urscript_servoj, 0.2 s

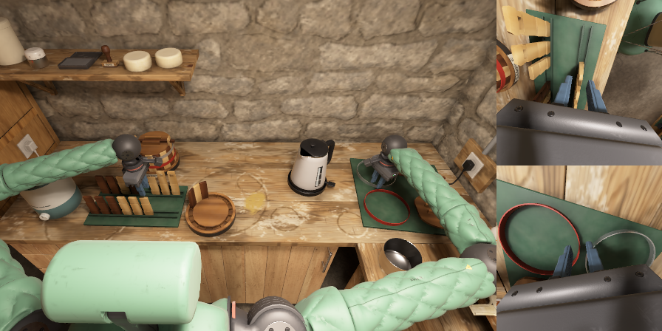R joints 120 82 -124 88 -86 86 -104, 680 -775 982, 0 0 -100, 95 31 0, 26. L joints 99 53 -89 125 99 -93 154, 617 184 1075, 0 0 -100, -99 15 0, 28. Torso joints 643. Base. Camera -91 -176 1873, 71 -4 -70, -5 -100 0
servoj([2.0913, 1.4319, -2.1557, 1.5337, -1.5056, 1.4973, -1.8095]) # right
rq_move(195) # right
servoj([1.7237, 0.9227, -1.5455, 2.1801, 1.7249, -1.6307, 2.6826]) # left
rq_move(189) # left
set_torso([0.643])
set_base([0.000, 0.000, 0.0000])

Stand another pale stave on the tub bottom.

servoj([2.0903, 1.4305, -2.1560, 1.5314, -1.5046, 1.4964, -1.8107]) # right
servoj([1.7141, 0.9485, -1.5527, 2.1918, 1.7115, -1.6252, 2.7339]) # left
set_base([0.000, 0.000, 0.0002])
